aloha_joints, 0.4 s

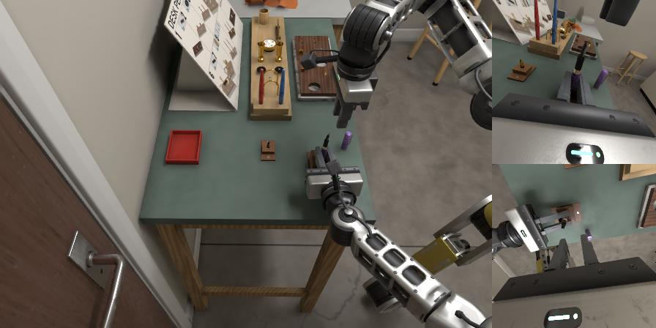R joints 30 107 -12 125 -67 97 -130, 280 -382 1008, 0 0 -100, -34 -94 0, 27. L joints 72 -22 -99 55 -13 29 -95, 307 -375 908, -32 -93 -17, -94 33 0, 13. Torso joints 338. Base. Camera 660 29 1553, -22 -55 -80, -92 38 -1
[1.252, -0.387, -1.731, 0.954, -0.227, 0.509, -1.664, 0.11, 0.528, 1.870, -0.205, 2.177, -1.165, 1.696, -2.273, 0.24, 0.338, 0.000, 0.000, 0.000]

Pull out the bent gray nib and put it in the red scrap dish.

[1.253, -0.387, -1.731, 0.953, -0.227, 0.509, -1.664, 0.01, 0.208, 1.812, 0.020, 2.147, -1.242, 1.632, -2.165, 0.21, 0.338, 0.000, 0.000, 0.000]
